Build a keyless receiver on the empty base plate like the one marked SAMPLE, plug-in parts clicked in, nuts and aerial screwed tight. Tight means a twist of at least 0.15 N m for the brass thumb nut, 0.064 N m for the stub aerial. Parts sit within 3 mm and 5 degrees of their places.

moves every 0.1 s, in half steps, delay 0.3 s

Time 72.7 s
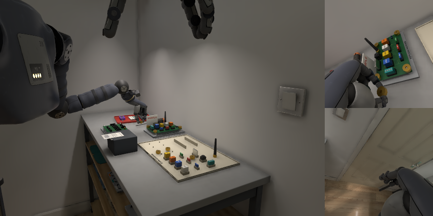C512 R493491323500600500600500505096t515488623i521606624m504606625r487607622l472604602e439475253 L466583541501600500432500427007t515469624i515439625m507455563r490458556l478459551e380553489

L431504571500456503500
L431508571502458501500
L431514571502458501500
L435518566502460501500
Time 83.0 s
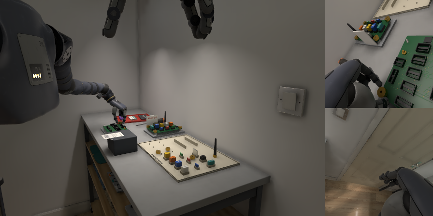C512 R493491323500600500600500505096t515488623i521606624m504606625r487607622l472604602e439475253 L433593574499600500401499516014t516473624i516433626m506456564r490458557l478459552e382530510

L500490500500482500500t500501500m500500505r500500504l500500503
L497486500500462500500m500500502
L497490500500436500500m500500502r500500502l500500502
L498496499500416500500
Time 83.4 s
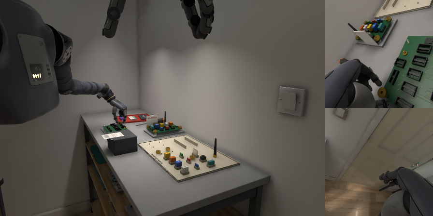C512 R493491323500600500600500505096t515488623i521606624m504606625r487607622l472604602e439475253 L434592574499600500401499511015t515474624i515432626m506457572r491460564l479461557e379530509

L500500497501410498500e459544444
L501500498501410498500e485558444
L502500501500410500500e501552453
L500500503500410500500
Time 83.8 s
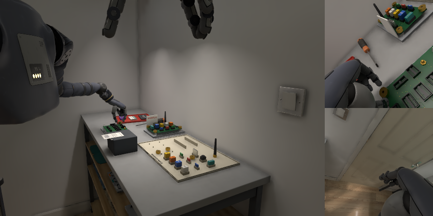C512 R493491323500600500600500505096t515488623i521606624m504606625r487607622l472604602e439475253 L433591574499600500407499463015t515474624i515432626m507457574r491460566l478461559e370533503

L502500501500408500500
L500502500500404500500
L500502500499402502500
L500502500499402502500
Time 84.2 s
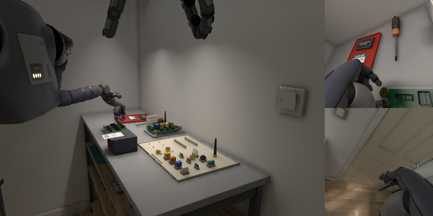C512 R493491323500600500600500505096t515488623i521606624m504606625r487607622l472604602e439475253 L433591574500600500459500409015t515474624i515432626m507457574r491460566l478461559e371547491

L500502500500402503500
L500502500498400503500
L500500500498400503500
L498500499499402502500
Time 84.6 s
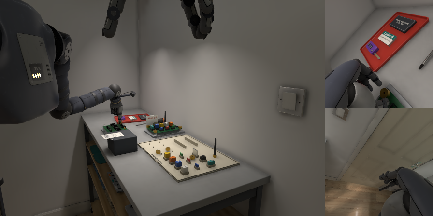C512 R493491323500600500600500505096t515488623i521606624m504606625r487607622l472604602e439475253 L433591574501600501532500405015t515474624i515432626m507457574r491460566l478461559e388556489

L498502499499402502500e597470534
L500502497497402500500
L500506497499420502500
L501516498499446502500
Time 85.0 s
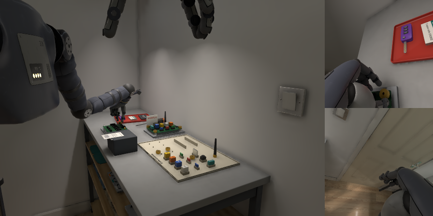C512 R493491323500600500600500505096t515488623i521606624m504606625r487607622l472604602e439475253 L433591574501600501583500444015t515474624i515432626m507457574r491460566l478461559e406555492

L500514500499472502500
hold
L498500499500498500500
Lt500498500i500503500
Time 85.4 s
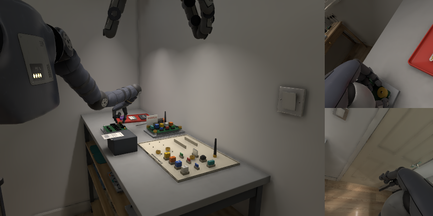C512 R493491323500600500600500505096t515488623i521606624m504606625r487607622l472604602e439475253 L433594574500600500600500495015t515474624i515432626m507457574r491460566l478461559e423546500

L500500500t500490500i501511500
Lt500497499i500504499
Lt501492498i501507497m500500498r500500499l501500499
Lt501489496i501509496m500500497r500500497l501500497
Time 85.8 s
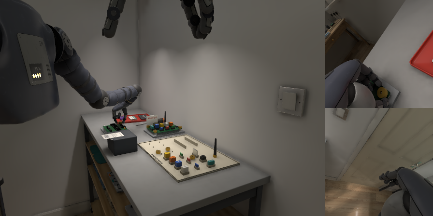C512 R493491323500600500600500505096t515488623i521606624m504606625r487607622l472604602e439475253 L433594574500600500600500496011t515472624i515435626m507457574r491460566l478461559e423545500

Lt501488497i501510497m500500497
L500498500500502500500m500500497r499500497
L500498500500532500500m500500497r499500497l500500498
L499500502500576500500m500500497l500500498
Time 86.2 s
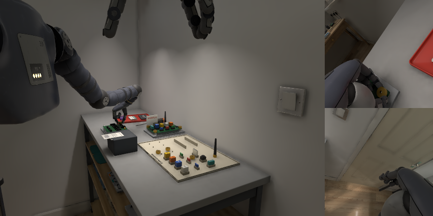C512 R493491323500600500600500505096t515488623i521606624m504606625r487607622l472604602e439475253 L433594574500600500600500495007t515469624i516439624m507457572r491460563l479461557e423545500

L497498500500600500500t501489497i502511497m500500497r500500497l501499498
L497498500500606500500m500500497r500499497l501499498e388538466
L499500502498608499500
L500500500498608499500m500500497r500499497l500500498
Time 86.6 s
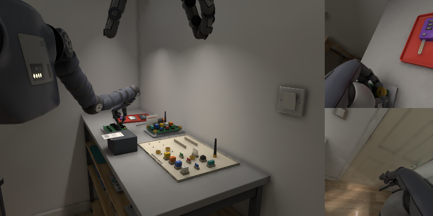C512 R493491323500600500600500505096t515488623i521606624m504606625r487607622l472604602e439475253 L433594574499600500591500459007t515469624i515439625m507457569r490460561l479460555e416551496

L500500500500608497500e388492486
L500500500500608497500
L500498500501606498500m500499498r500499499l500499499
L500500500500606497500
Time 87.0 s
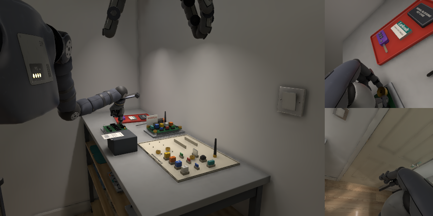C512 R493491323500600500600500505096t515488623i521606624m504606625r487607622l472604602e439475253 L433594574499600499522500403007t516469624i516439625m507456565r490459557l479460552e387555489

L500500500500600497500
L500498500500592497500
L500498500498586499500
L500500500498584499500
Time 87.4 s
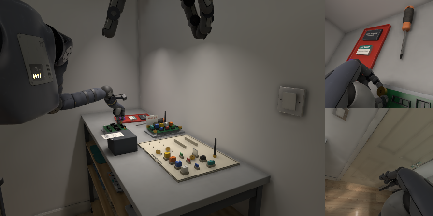C512 R493491323500600500600500505096t515488623i521606624m504606625r487607622l472604602e439475253 L433594574499600500446499416007t516469624i516438625m507455563r490458556l478459551e369545492

L500500500498586499500
L500500500498592499500
L500500500498598499500
L500498500500574497500
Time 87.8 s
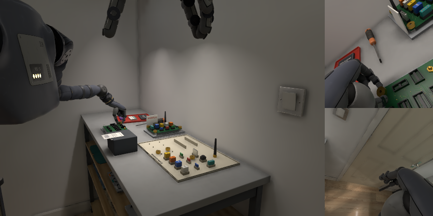C512 R493491323500600500600500505096t515488623i521606624m504606625r487607622l472604602e439475253 L433594574499600500406499466007t515469624i516438625m507455563r490458556l478459551e370536501

L500498500501534498500
hold
hold
Lt499490497r500499500
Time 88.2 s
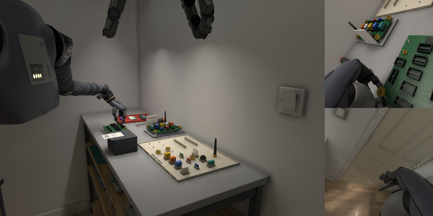C512 R493491323500600500600500505096t515488623i521606624m504606625r487607622l472604602e439475253 L433594574500600500401500517007t516469624i516439625m507455563r490458556l478459551e382531510

L500498500t500495499i501505499
Lt501500500i500499500r500501500
Lt501502500i500498500r500501500
Lt500503500i500497500
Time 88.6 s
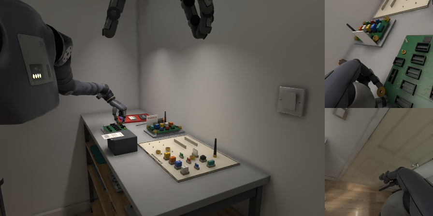C512 R493491323500600500600500505096t515488623i521606624m504606625r487607622l472604602e439475253 L433594574500600500402500517007t515469624i516438625m507455563r490458556l478459551e382531510

L500498500t500503500i500497500
Li500497500m500500501r500500501l500500501
Lt500502500m500501505r500500503l500500503
Li499498500m500502507r500501504l500501503
L498494499500490500500t499501500m500501507r500501507l501502505
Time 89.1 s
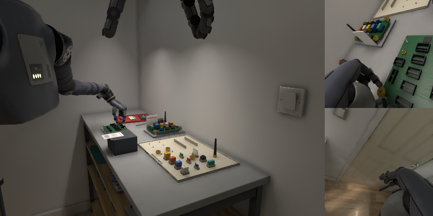C512 R493491323500600500600500505096t515488623i521606624m504606625r487607622l472604602e439475253 L433593574500600500402500517013t516473624i516434625m507455563r490458556l478459551e382531510

L498484499500474500500m499500503
L498486499500452500500m499500502r500500504l500500503e446510472
L497492500500426500500m500500502l500500502
L498498499500412500500r500500502l500500502e443530449
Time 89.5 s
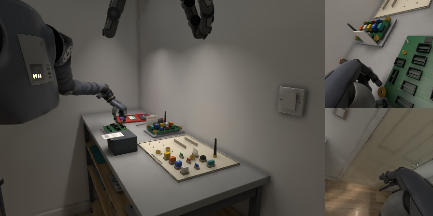C512 R493491323500600500600500505096t515488623i521606624m504606625r487607622l472604602e439475253 L433592574500600500401500512014t515474624i515432625m507457570r491460562l479460556e378531509

L501498498501410498500m500500502e475556441
L503500500501410498500e495562444
L502500501500410500500m500499502
L500500500500408500500e525548467
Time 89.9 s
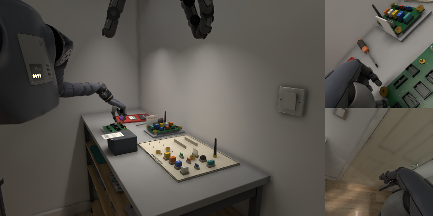C512 R493491323500600500600500505096t515488623i521606624m504606625r487607622l472604602e439475253 L433591574499600500406499465015t515474624i515432625m507457572r491460565l479460559e369535501

L500502500500404500500m500499501
L499502502499400502500
L499500502499398502500
L500502500499396502500
